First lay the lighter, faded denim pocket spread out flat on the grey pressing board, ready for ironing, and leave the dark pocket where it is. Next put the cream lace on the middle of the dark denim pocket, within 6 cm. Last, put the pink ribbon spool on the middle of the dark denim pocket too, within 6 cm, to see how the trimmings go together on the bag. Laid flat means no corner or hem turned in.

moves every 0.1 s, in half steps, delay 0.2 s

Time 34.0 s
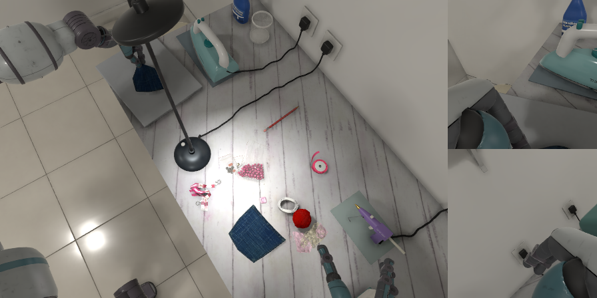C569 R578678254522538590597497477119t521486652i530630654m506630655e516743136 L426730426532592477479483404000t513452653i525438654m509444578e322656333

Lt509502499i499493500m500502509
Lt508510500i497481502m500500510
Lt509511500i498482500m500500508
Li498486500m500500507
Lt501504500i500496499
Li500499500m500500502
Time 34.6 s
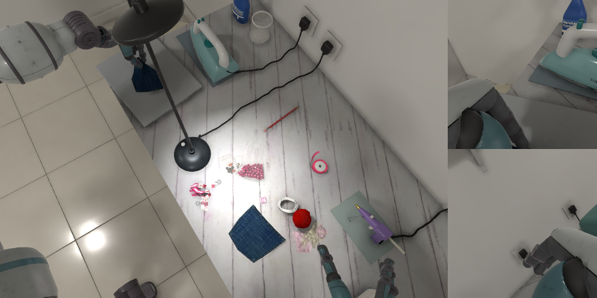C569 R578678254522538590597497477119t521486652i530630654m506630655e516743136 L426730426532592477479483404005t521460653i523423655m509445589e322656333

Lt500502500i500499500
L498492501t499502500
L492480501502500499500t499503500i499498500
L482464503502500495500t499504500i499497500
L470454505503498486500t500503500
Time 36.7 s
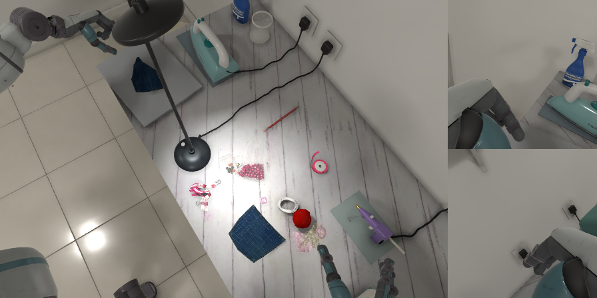C569 R577678254522538590597497477119t521486652i530630654m506630655e516743136 L410710428561577483477496403024t521473653i522411655m509445593e308674315

L523566464481502513500e508478516
L519558470483500511500e511482517
L512554474486500507500e509488514
L507540485
L502530493
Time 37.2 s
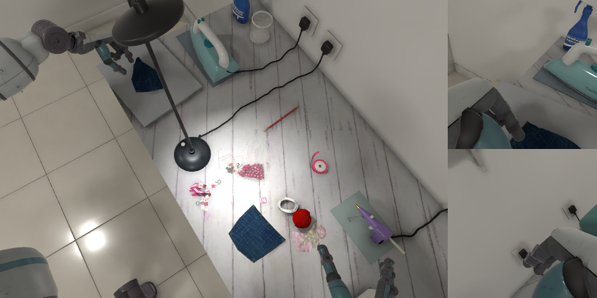C569 R578678254522538590597497477119t521486652i530630654m506630655e516743136 L415727418553579469478478405024t521473653i522411655m509445593e310669319

L499524496
L499522498
L499520498
L499514498
hold
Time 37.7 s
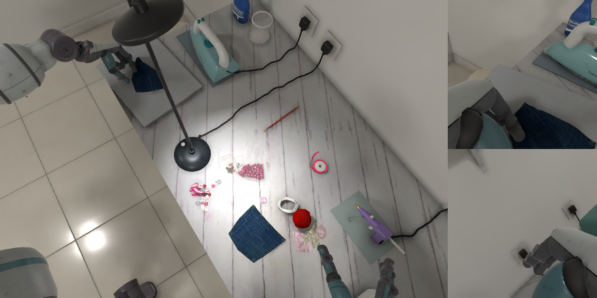C569 R578678254522538590597497477119t521486652i530630654m506630655e516743136 L416736415552579467478474406024t521473653i522411655m509445593e310669320

L497504499499500503500
hold
L500502500
Li499499500
L500504500
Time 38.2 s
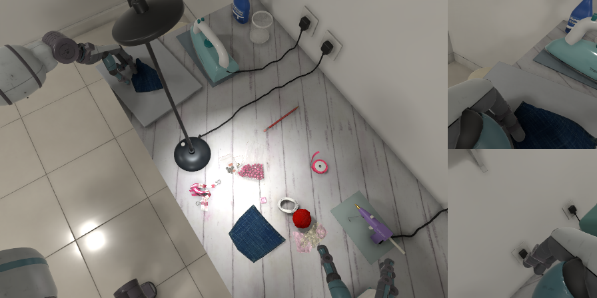C569 R578678254522538590597497477119t521486652i530630654m506630655e516743136 L416737415551579467479474406024t521473653i523411655m509445593e311669320

L500506500
hold
Li499498500
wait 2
L495504493i498497501
L491504488
L486506480
L484508474i499499500
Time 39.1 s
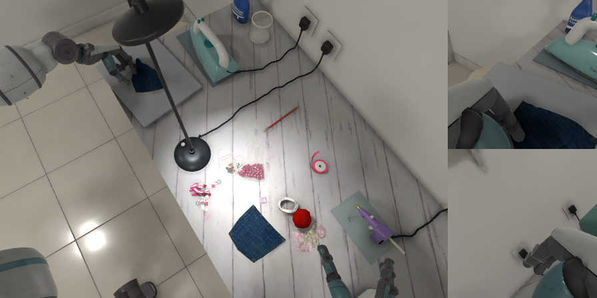C569 R578678254522538590597497477119t521486652i530630654m506630655e516743136 L415737414551579467479475406024t521473653i522410655m509445593e310669320

L483508472e480506475
L483508470e480506475
L481508471e480504475
L483508470i499500500
L483508470
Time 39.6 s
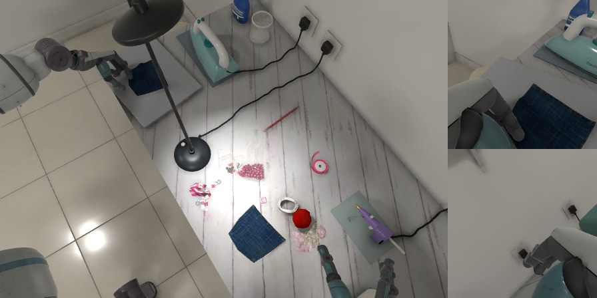C569 R578678254522538590597497477119t521486652i530630654m506630655e516743136 L411737408552579468479475405025t521473653i522409655m509445593e306672313

L483508472
L485508478i499501499
L489508483
hold
hold
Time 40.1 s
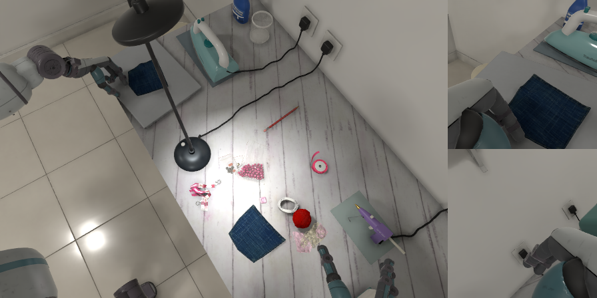C569 R578678253522538590597497477119t521486652i530630654m506630655e516743136 L407737401552579468479475405024t521473653i522411654m509445593e301674307

hold
L500494500i499499501
L503484503
L511474517
L519470534i500501500
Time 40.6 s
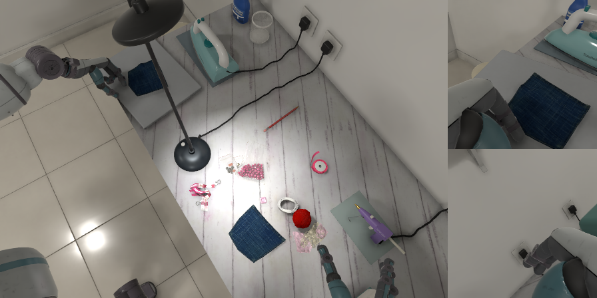C569 R577678254522538590597497477119t521486652i530630654m506630655e516743136 L407736401551579467479474406025t521473653i522410655m509445593e300674306

L529478549e531478548
L536490561e541474559
L538496567e546470562
L536498563502500499500e547472557
L529506549e538474544
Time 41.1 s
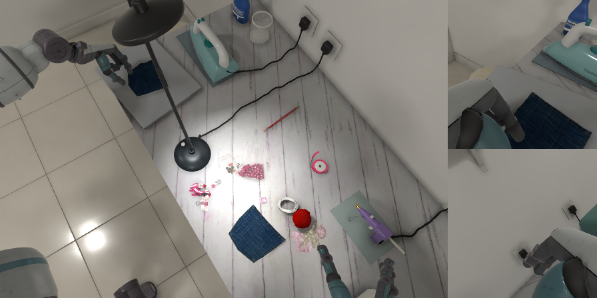C569 R577678254522538590597497477119t521486652i530630654m506630655e516743136 L414731413551579466478473406024t521473653i522411655m509445593e307670316

L518514532
L509524518
L505528509
L504526505
L501516504
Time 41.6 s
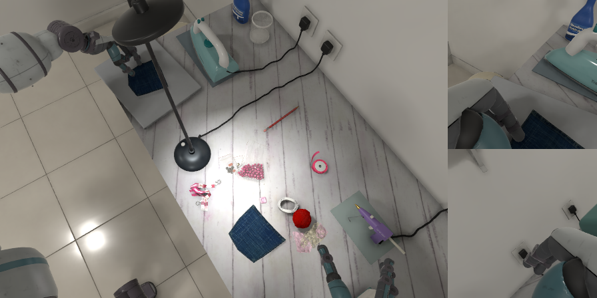C569 R578678254522538590597497477119t521486652i530630654m506630655e516743136 L420735423551579466478474406024t521473653i522411655m509445593e316664327

L501508502
hold
L499506498i500498500
hold
L499504498i499497500
L497496499
L496484500
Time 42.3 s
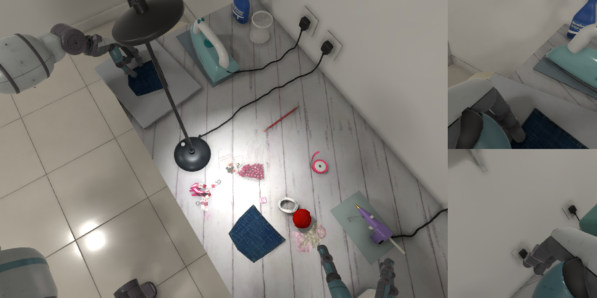C569 R577678254522538590597497477119t521486652i530630654m506630655e516743136 L420738424552579467478475406024t521473653i523412654m509445593e317664328

L488464502501500497500
L478448504507500495500i500501500
L465436504514500491500
L459428505519500489500e460532451
L455426506521498488500e462532450
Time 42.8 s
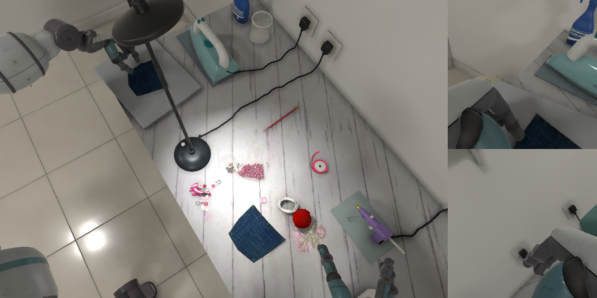C569 R578678254522538590597497477119t521486652i530630654m506630655e516743136 L417731424553579469478477405025t521473653i522410655m509445593e314666325

L455428506520498486500e468530454
L465444504515500488500e479526465
L476462505510500492500
L489482504507500495500
L496496501
